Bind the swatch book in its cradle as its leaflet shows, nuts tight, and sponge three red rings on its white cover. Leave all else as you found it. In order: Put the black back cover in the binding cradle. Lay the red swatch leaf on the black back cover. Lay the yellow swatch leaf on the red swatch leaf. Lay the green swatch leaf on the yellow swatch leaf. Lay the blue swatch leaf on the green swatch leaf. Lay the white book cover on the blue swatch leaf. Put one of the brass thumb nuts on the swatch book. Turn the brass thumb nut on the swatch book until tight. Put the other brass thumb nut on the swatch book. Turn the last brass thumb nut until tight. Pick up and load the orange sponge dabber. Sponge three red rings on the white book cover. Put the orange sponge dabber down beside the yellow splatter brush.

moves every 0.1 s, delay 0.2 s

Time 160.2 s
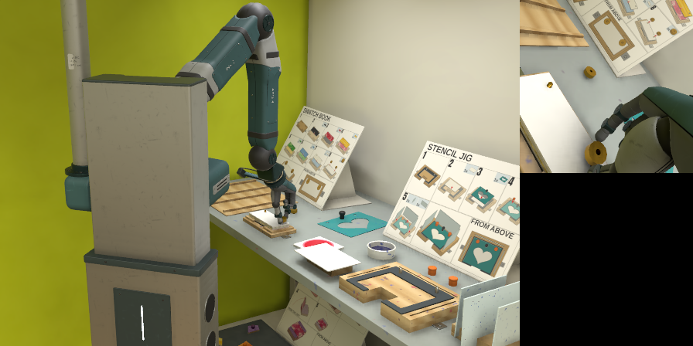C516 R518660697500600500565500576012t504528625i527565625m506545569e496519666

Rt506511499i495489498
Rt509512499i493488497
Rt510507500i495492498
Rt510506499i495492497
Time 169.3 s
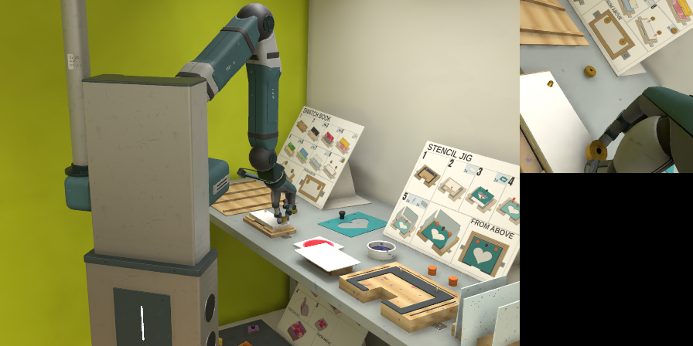C516 R518660696500600500565500576009t515529624i515562625m507544566e497520666

Rm500501498
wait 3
R500500500t501506499i501494499
Rt499500500i500499500
Rt500498500i500502500
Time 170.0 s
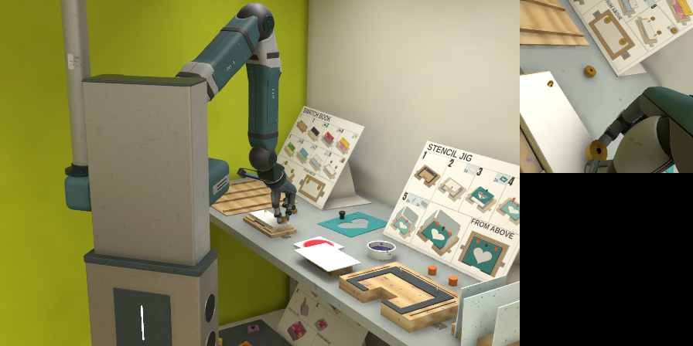C516 R518660696500600500565500576010t515529624i515563626m507545562e497520666

Rt500496500i500504500
Rt500492500i500509500m500499503
Rt500491500i500509500m500498504
Rt500491500i500506500m499499506
Rt501493500m499500506
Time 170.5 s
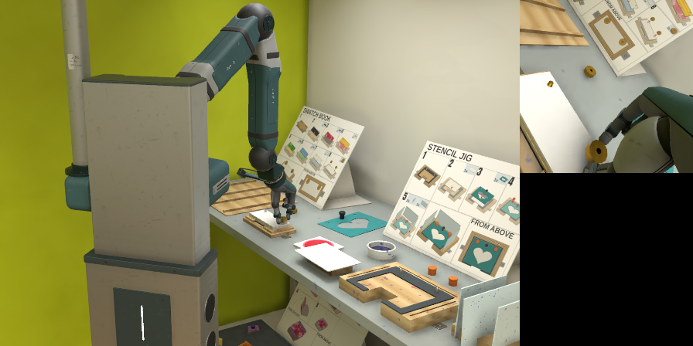C516 R518660696500600500565500576020t515522624i515571626m507544565e497520666

Rm499500506
Rm500500506
Rt500501500m500499503
Rt500503500m500500502
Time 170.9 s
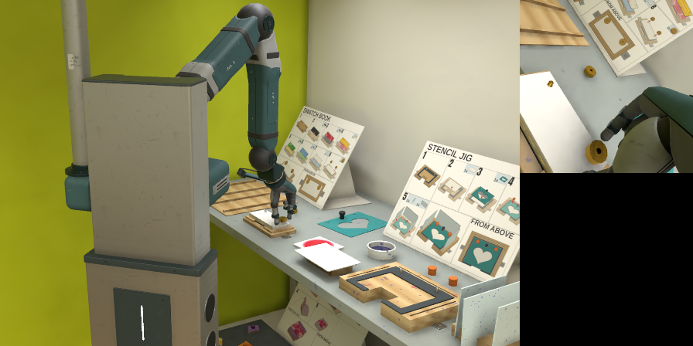C516 R518660696500600500565500576027t516516624i515573626m506543572e497520666

Rt500504500
hold
Rt499503500
R500494501
R501484503t499502500
R504481514500498500500t500501500
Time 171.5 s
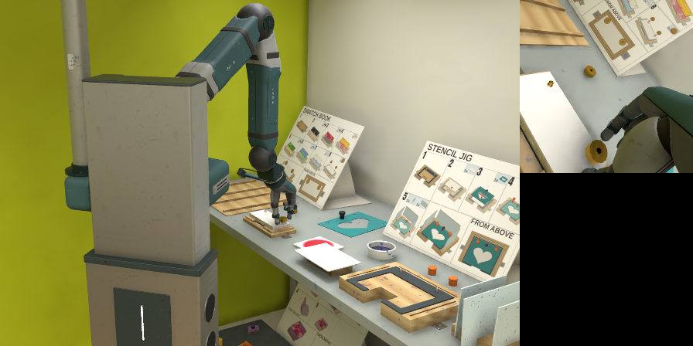C516 R518659697500600500565500576023t515520624i515574626m506543574e496519666

R508487531500496500500
R511494544500496501500
R511497549500496501500
R511496549500495500500
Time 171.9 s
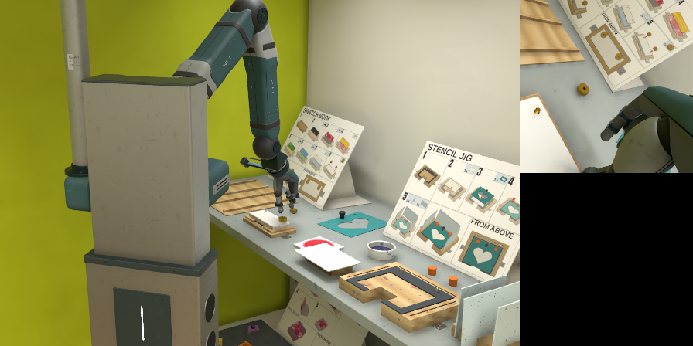C516 R521654708500600500562500578022t515521624i515574626m506543574e492516666

R511496548500495500500
R510497542
R508498532501498500500
R504498520
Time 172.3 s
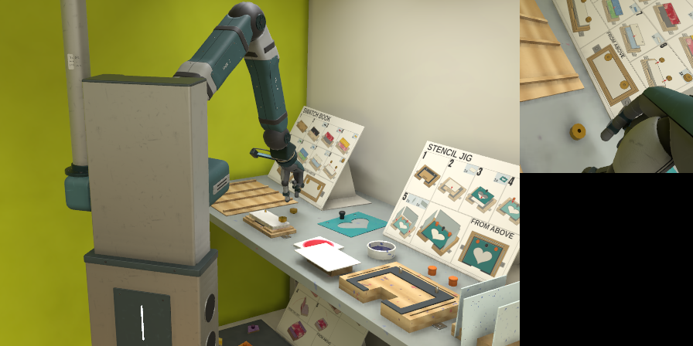C516 R527652729499600499557501582022t515521624i515574626m506543574e491520671

hold
R500500502
hold
hold
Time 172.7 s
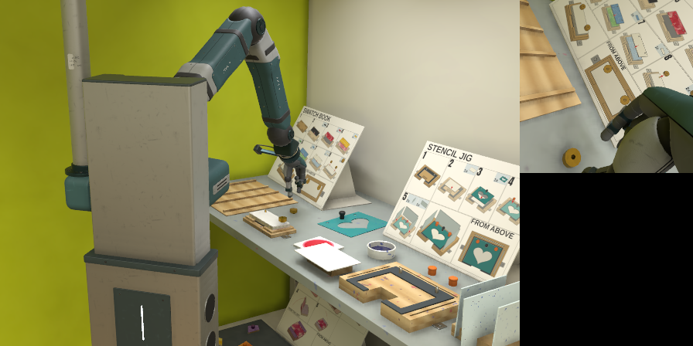C516 R528652734499600500556501583022t515521624i515574626m506543574e491522673

R499511504500499499500
R499521507500498499500
R499526505
R500525502
R500521501
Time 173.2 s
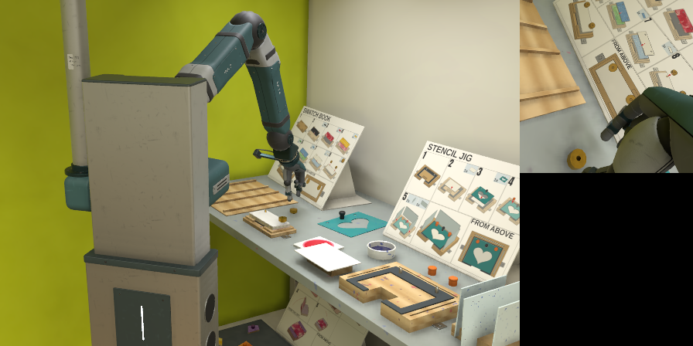C516 R528658736500600500555500584022t515521624i515574626m506543574e493528676

R500518500
R500511500
R500505500
hold
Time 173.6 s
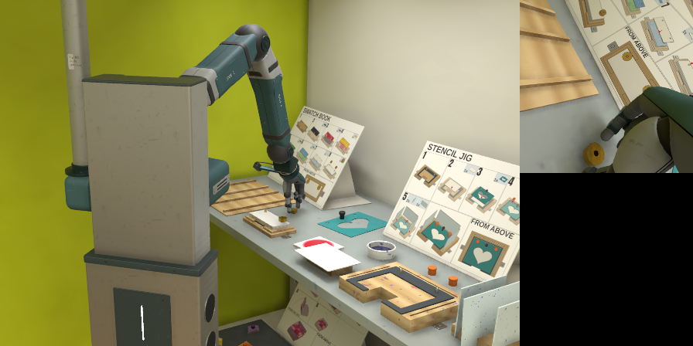C516 R528667736500600500555500584022t515521624i515574626m506543574e494534679

hold
Rt500504500i500494500
hold
R500500499500500500500t500504500i500494500
Rt500504500i500493499
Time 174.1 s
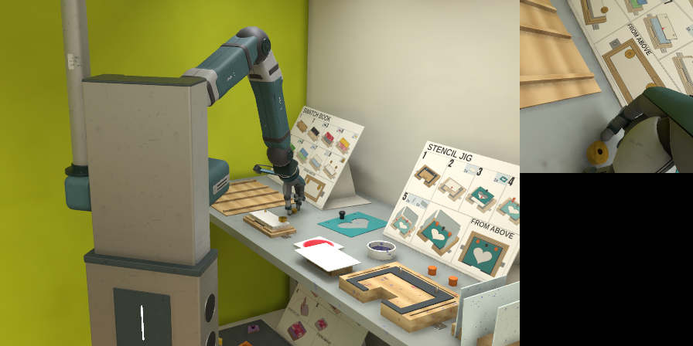C516 R528667736500600500555500584020t515522624i515572626m506543574e494535679

Rt500504500i500494500
Rt500504500i500494500
Rt500504500i500495500
Rt500499500i500498500
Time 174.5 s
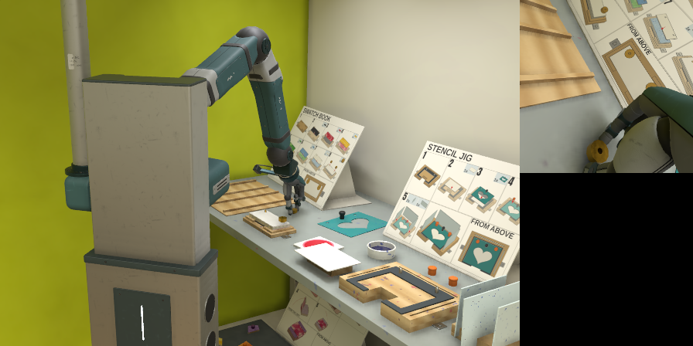C516 R528667736500600500555500584012t515527624i515565626m506543574e494535679

R500501500t501504499i501495498
Rt501508498i502491497m500500497
Rt501511497i502489496
Ri501490497m500500497
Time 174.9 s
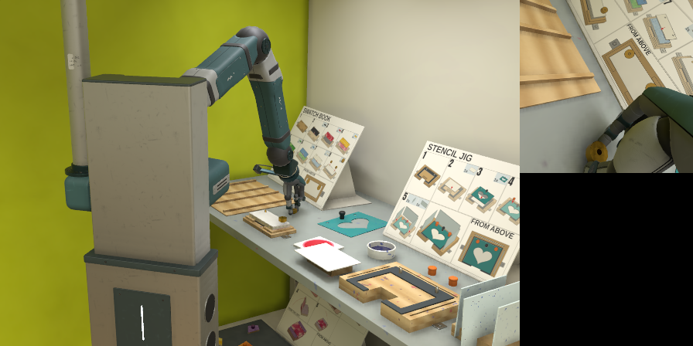C516 R528667736500600500555500584010t515527624i516563625m506543574e494535679

Rm500500497
Rm500500497
Rm500500497
hold
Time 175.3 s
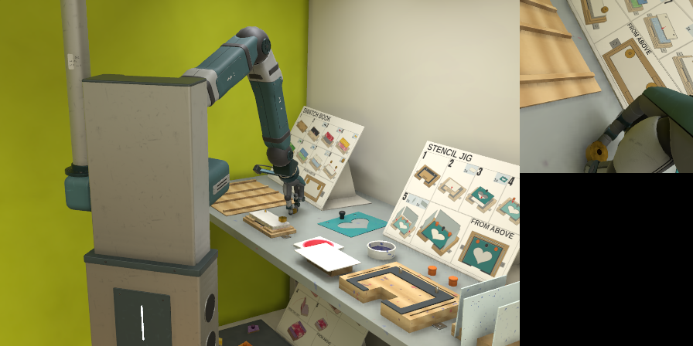C516 R528667736500600500555500584009t515528624i516562625m506544570e494535679

Rm500500497
R500498500
R500489500
R499478499m500500497
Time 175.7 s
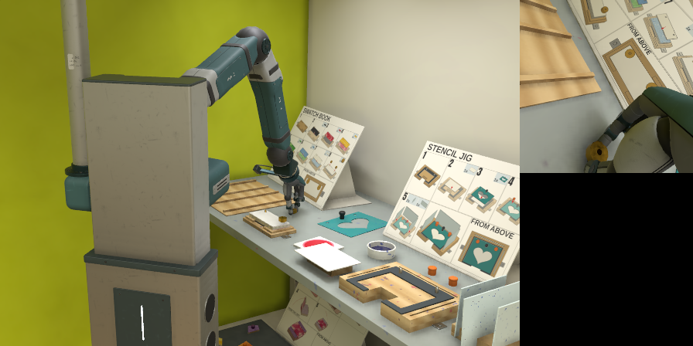C516 R528667736500600500555500584009t515528624i515562625m506544566e494534679

R496471497
R490471492500499500500
R479479482500498500500m500501499
R469489473500498500500
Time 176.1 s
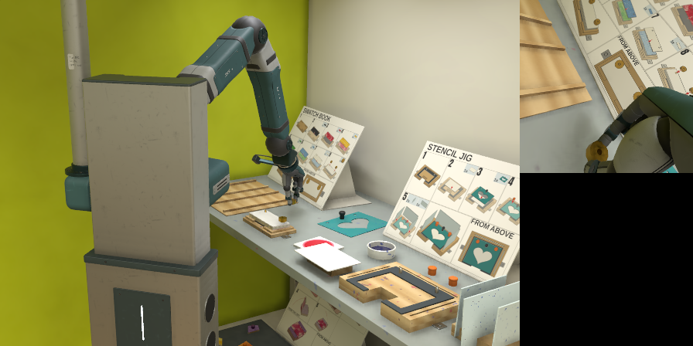C516 R525656734501600500554499584009t515528624i515562625m506544563e491525675

R465494470500497501500
R465496471499497501500
R471497476499497501500
R480497483500498500500
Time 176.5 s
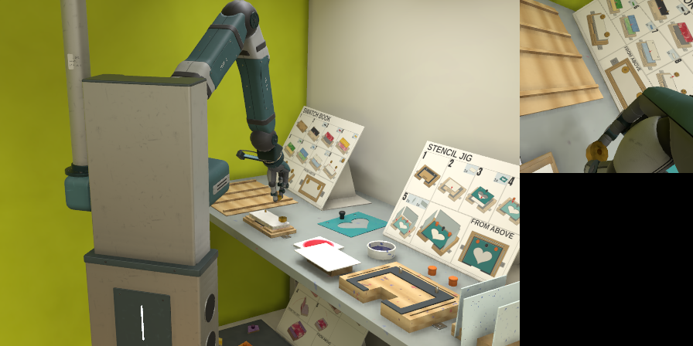C516 R511652722500600500551500586010t515528624i515562625m506545563e485516671

R490498492500499500500
R496500498
hold
hold
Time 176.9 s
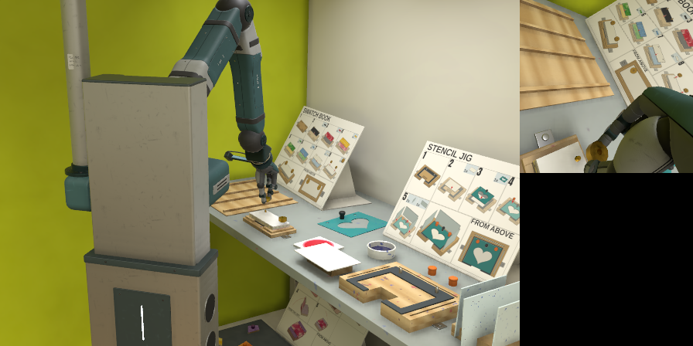C516 R506652718500600500549500587010t515528624i515562625m506545563e483514670

R499507502
R499514503499499500500
R499515503
R499511502
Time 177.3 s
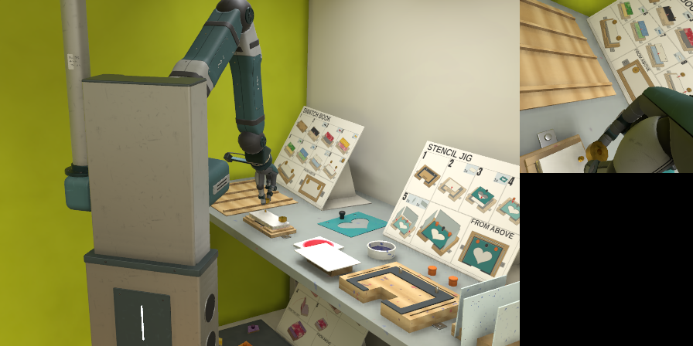C516 R505655718500600500549500587010t515528624i515562625m506545563e484517672

R499505500
hold
hold
R500500500
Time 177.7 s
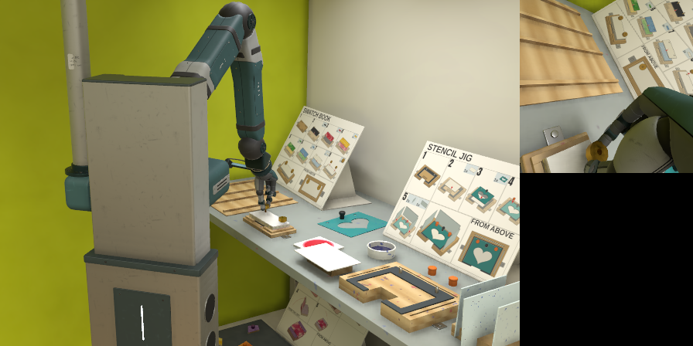C516 R505658719500600500548500588010t515528624i515562625m506545563e485519674

hold
R500501500
hold
R501501500501501500500
R501502500
R500502500
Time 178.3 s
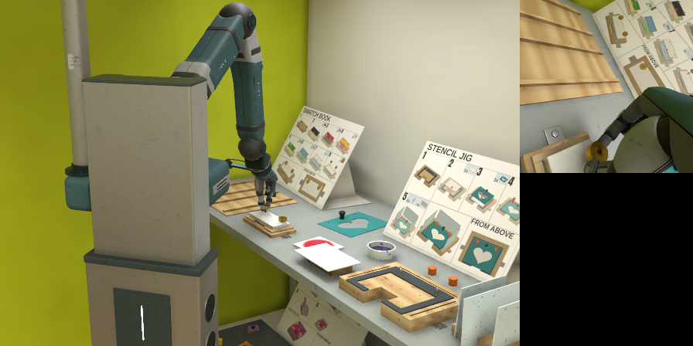C516 R505658719500600500549500587010t515528624i515562625m506545563e485520674

R500502500
R500502500
R500502500
hold
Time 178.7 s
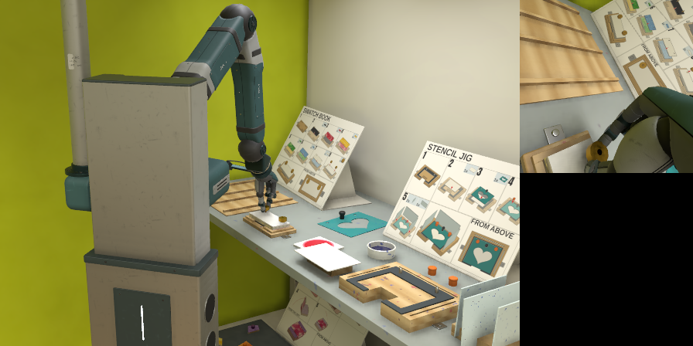C516 R505659719500600500549500587010t515528624i515562625m506545563e485521675

hold
Rt501505499i501495499m500500501
Rt500496500i500504500m500500502
Rt498495500i501505500m500500503
Rt493497500i506503500m500500503
Rt488502500i512498500m500500503
Rt486506500i514494500
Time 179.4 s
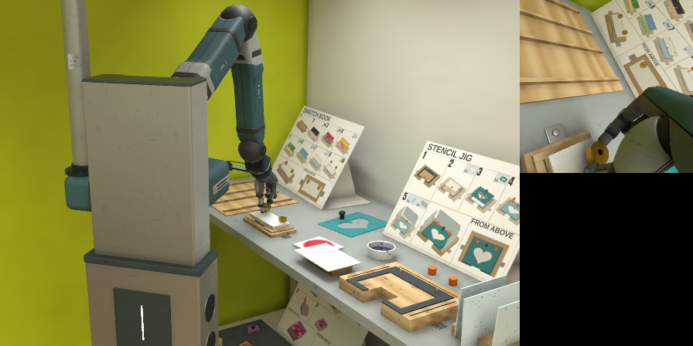C516 R505659719500600500549500587016t513524624i517566625m506544566e485521675

Rt490508500i509492500
Rt498509500i502491499m500500501
Rt506511499i495489497
Rt510512498i493488496m500500501
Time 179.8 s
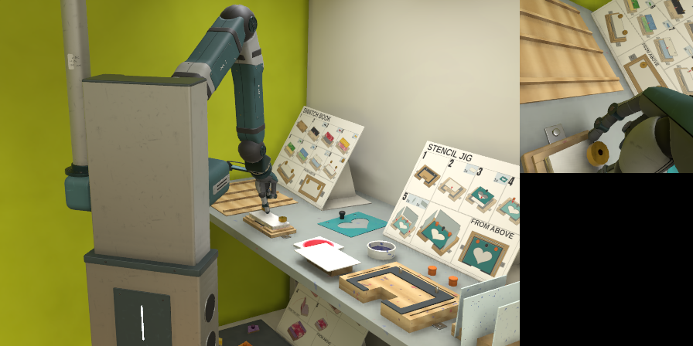C516 R505659719500600500549500587005t499531624i530558625m506544567e485521675

Rt510507499i494492497
Rt510506499m500500501
Rt510506499i495492497
Rt511507499i495492497
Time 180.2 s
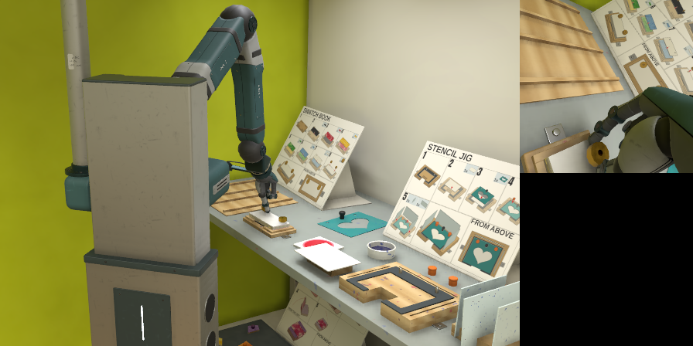C516 R505660719500600500549500587002t503533624i527557625m506544568e485521675

Rt511508498i494493496
Rt512509497i494492496
Rt512510497i495491496
Rt511511497i496490497m500500501
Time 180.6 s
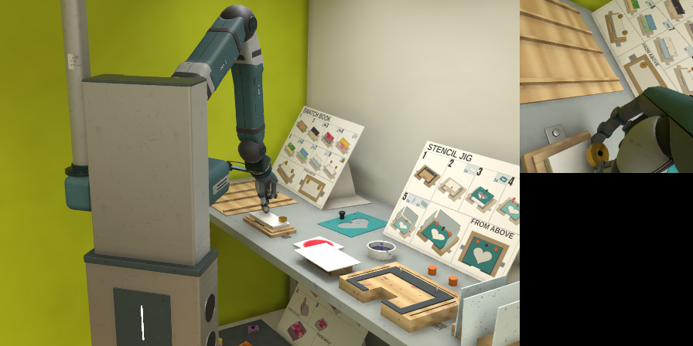C516 R505659719500600500549500587007t507530624i522560625m506544569e485521675

Rt510512497
Rt504499500i497502500
Rt503496499i499504499
Rt501496499i500505499
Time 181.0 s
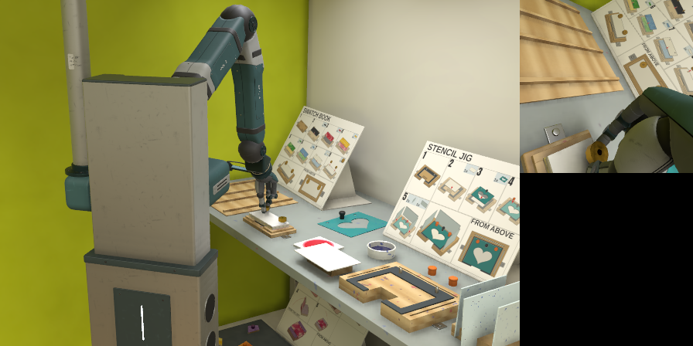C516 R505659719500600500549500587010t513528625i516562626m506544570e485521675

Rt497498500i504503500
Rt490501500i509500500
Rt486505500i513495500
Rt487508500i512493500
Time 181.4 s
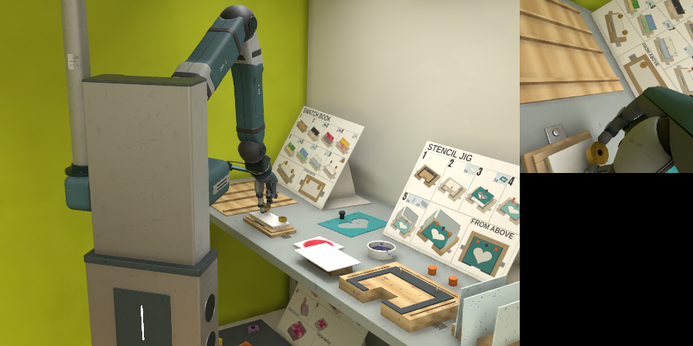C516 R505659719500600500549500587016t511524624i520566625m506544570e485521675

Rt495509500i506492500
Rt503511499i498490498
Rt509512499i493488497
Rt511507499
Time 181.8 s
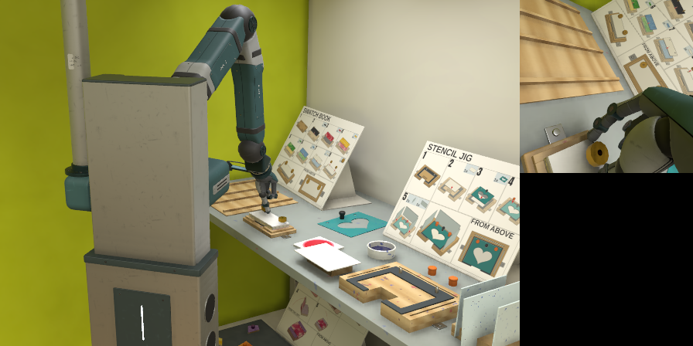C516 R505659719500600500549500587002t500534624i530557625m506544570e485521675

hold
Ri495492497
Rt511506499i494492496
Rt511507498i493492496
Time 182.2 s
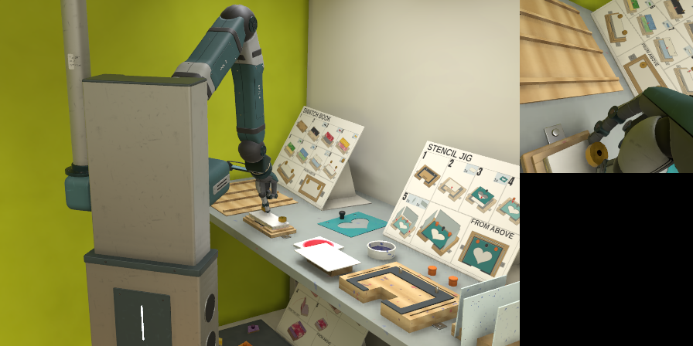C516 R505659719500600501549500587002t503534624i527557625m506544570e485521675

Rt512508498i494492496
Rt512509497i495491496
Rt512510497i496490496
Ri497490496
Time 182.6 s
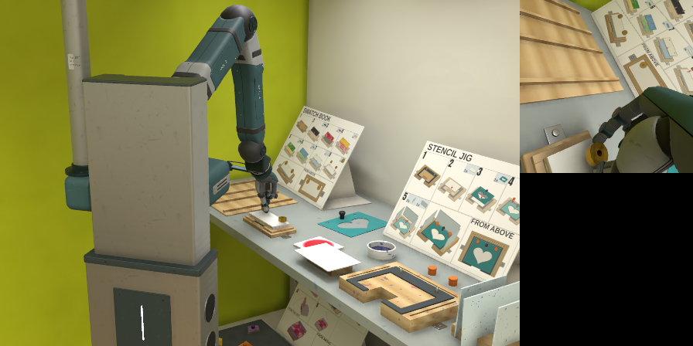C516 R505659719500600501549500587007t507530624i521561625m506544570e485521675

Rt506499500i497501500
Rt504497500i498503500
Rt503495500i499505500
Rt500497500i502504500
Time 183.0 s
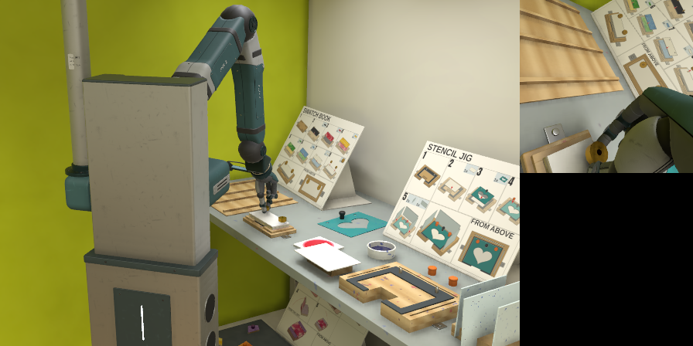C516 R505659719500600500549500587011t512527624i516563625m506544570e485521675

Rt493499500i507501500
Rt487504500i512496500
Rt486507500i513493500
Rt492508500i508492500
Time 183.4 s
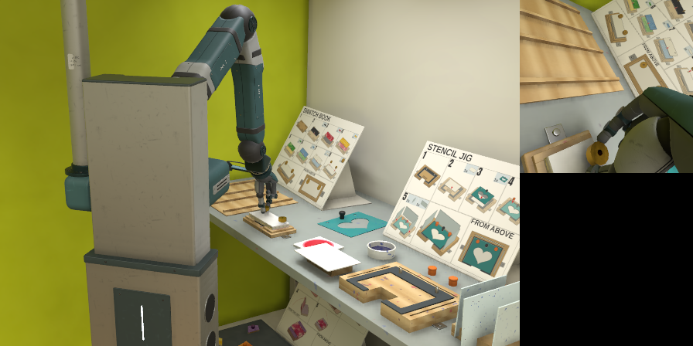C516 R505659719500600500549500587015t507525624i522565625m506544570e485521675

Rt501510500i501491499
Rt508512499i495489497
Rt510512498i493488496
Rt510506499i494491497
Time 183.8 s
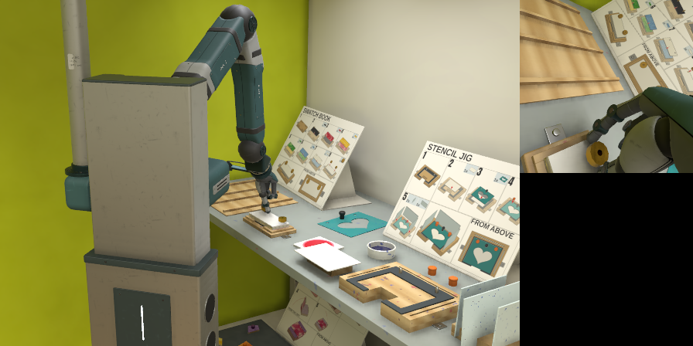C516 R505659719500600500549500587001t501534624i529557625m506544570e485521675

Ri494492497
Rt510506499i494492496
Rt511507498i494492496
Rt511508498i494491496
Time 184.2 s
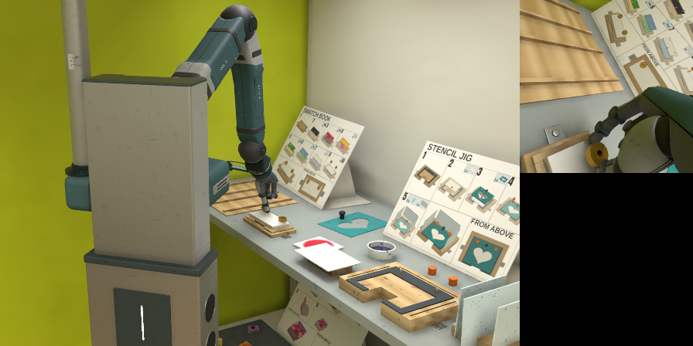C516 R505659719500600501549500587003t503533624i526558626m506544570e485521675

Rt512508497i495491496
Rt511510497i495490496
Rt510511496
Ri498489496
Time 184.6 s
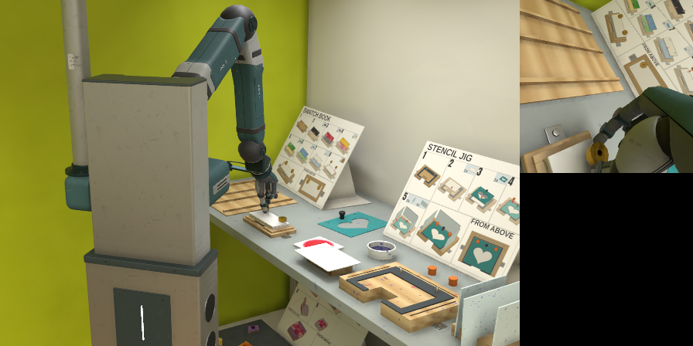C516 R505660719500600500549500587008t510529624i519561625m506544570e485521675

Rt503498500i498502500
Rt501496500i499505500
Rt500496500i501505500
R500500500t495498500i505503500
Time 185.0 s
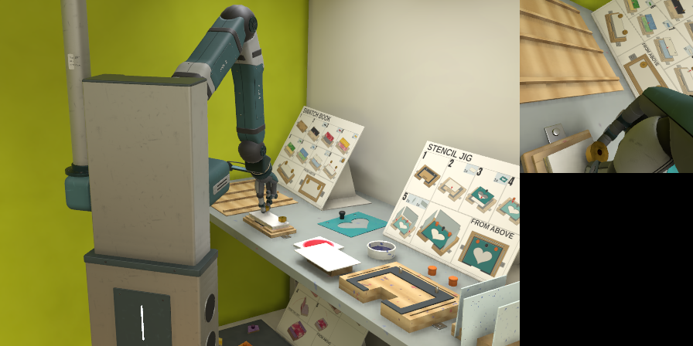C516 R505660719500600500549500587012t514526624i516563625m506545570e485521675

Rt489502500i510499500
Rt486506500i513494500
Rt489508500i510492500
Rt497509500i504491499
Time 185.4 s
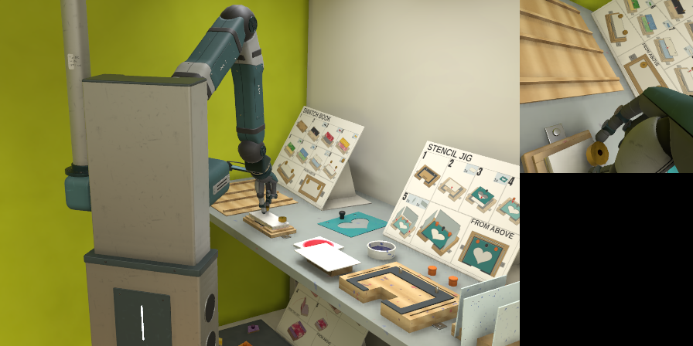C516 R505660719500600500549500587013t504526624i525564625m506544570e485521675

Rt505510499i497490498
Rt509512498i493488496
Rt510507499i494492497
hold
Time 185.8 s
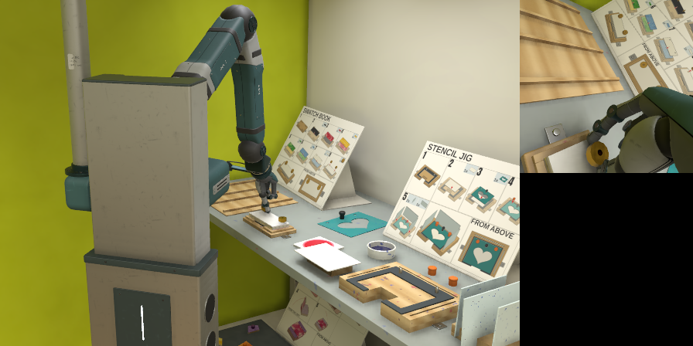C516 R505660719500600500549500587000t502535624i528556625m506544570e485521675

Rt510505499i495493497
Rt510506499i495493497
Rt511507498i494492496
Rt511508497i494492496
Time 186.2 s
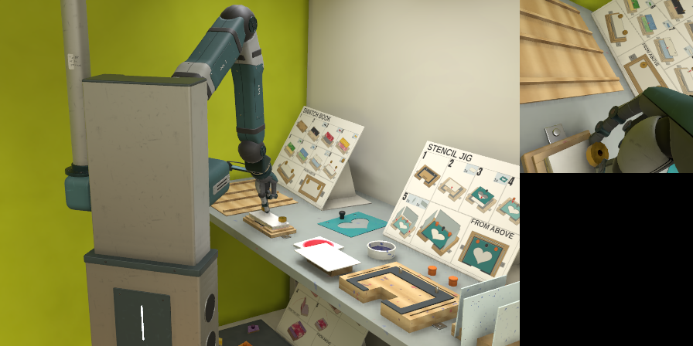C516 R505660719500600500549500587004t505532624i525558625m506544570e485521675

Rt511509497i494491496
Rt511510497
Ri497490497
Rt504500500i498502500
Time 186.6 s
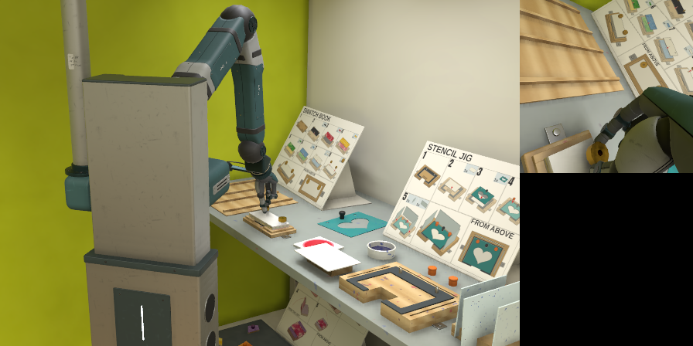C516 R505660719500600500549500587009t511528624i518561625m506544570e485521675

Rt502497500i499504500
Rt500496500i500505500
Rt497497500i503503500
Rt491500499i508500500
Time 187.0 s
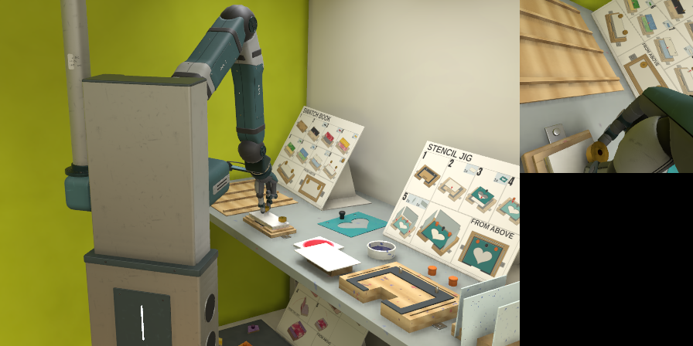C516 R505660719500600500549500587014t514526625i516564625m506545570e485521675

Rt487504500i513496500
Rt487507500i513493500
Rt493508500i507493500
Rt501510499i499491498
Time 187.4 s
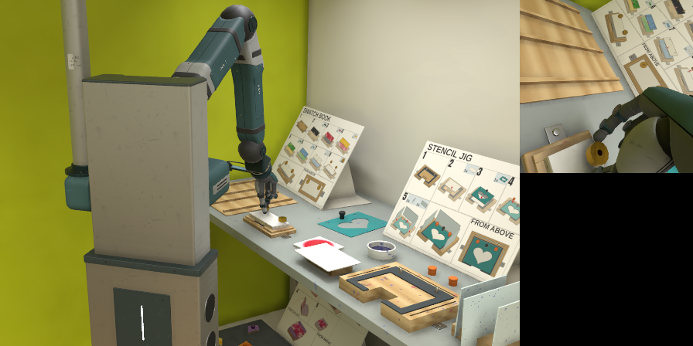C516 R505660719500600500549500587011t502527625i528562625m506545570e485521675

Rt508512499i494488497
Rt509511498i493489496
Rt510506499i495492497
Ri495493497
